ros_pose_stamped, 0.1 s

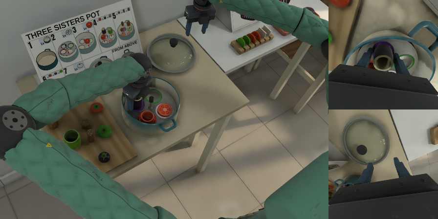R 894 -56 962, 0 0 -100, 2 -100 0, 58. L 688 237 845, 0 0 -100, 58 -82 0, 58. Base. Camera -20 449 1917, 50 -24 -83, -28 -95 10
right_pose: {position: {x: 0.8941, y: -0.0561, z: 0.9616}, orientation: {x: 1.000, y: 0.008, z: -0.001, w: 0.001}}
right_gripper: {position: 0.0583}
left_pose: {position: {x: 0.6877, y: 0.2368, z: 0.8449}, orientation: {x: 0.953, y: 0.302, z: 0.002, w: 0.001}}
left_gripper: {position: 0.0584}
base: {forward: 0.0000, left: 0.0000, turn_left: 0.000}

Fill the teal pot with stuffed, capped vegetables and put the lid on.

right_pose: {position: {x: 0.8939, y: -0.0562, z: 0.9619}, orientation: {x: 1.000, y: 0.008, z: -0.001, w: 0.001}}
left_pose: {position: {x: 0.6877, y: 0.2366, z: 0.8496}, orientation: {x: 0.953, y: 0.302, z: 0.002, w: 0.001}}
